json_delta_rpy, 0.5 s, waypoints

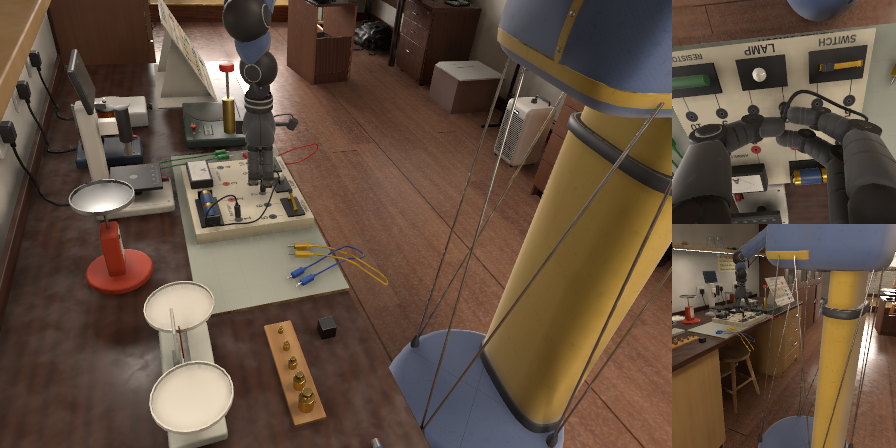R 629 -238 834, 0 1 -100, 4 100 1, 0, tips 0 -10 156, 15 12 158, -15 1 157. Base. Camera 733 730 1431, -24 -77 -59, -97 23 9

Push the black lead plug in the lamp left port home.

{"arm": {"position": {"x": -1.5, "y": -2.5, "z": -9.3}, "rotation": {"roll": -0.2, "pitch": -0.2, "yaw": 0.0}, "thumb": {"thumb_x": 0.0, "thumb_y": 14.0, "thumb_z": -7.3}, "index": {"index_x": 0.0, "index_y": -16.0, "index_z": -6.0}, "middle": {"middle_x": 0.0, "middle_y": -6.2, "middle_z": -3.9}}}
